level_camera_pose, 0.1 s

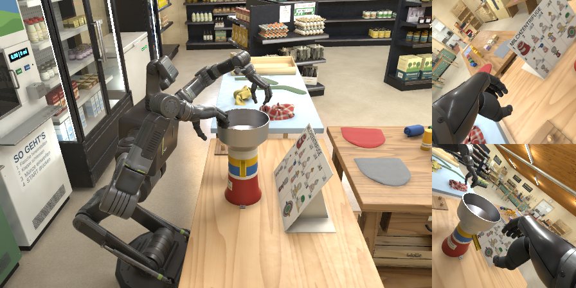R -33 503 1048, 31 92 22, 75 -38 54, 58, tips 15 10 124, 21 83 125, 4 83 126, -13 84 122, -28 86 109. L 192 619 1599, 0 100 0, -91 0 42, 28, tips 15 -25 124, 21 -68 125, 4 -68 125, -13 -68 122, -27 -71 110. Base. Camera 922, -2 47 88, 100 4 0
R492626512531592522575462554058t500500500i500500500m500500500r500500500l500500500 L548655650500600500409500542028t500500500i500500500m500500500r500500500l500500500 B500500500

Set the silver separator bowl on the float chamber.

done
